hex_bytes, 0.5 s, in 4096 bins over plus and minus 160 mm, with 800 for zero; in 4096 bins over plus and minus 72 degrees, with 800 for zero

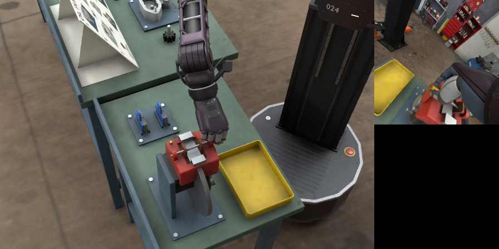R 66 924 632, 0 100 0, 39 0 -92, 1, tips 11 30 103, 13 50 106, 5 37 58, -8 34 51, -18 33 46. Base. Camera 1952, 0 81 59, 100 0 0

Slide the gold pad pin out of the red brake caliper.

9988087FB800800800FFF7F47F280A8057F27F48018027D98028047E37FD8017EE800800800
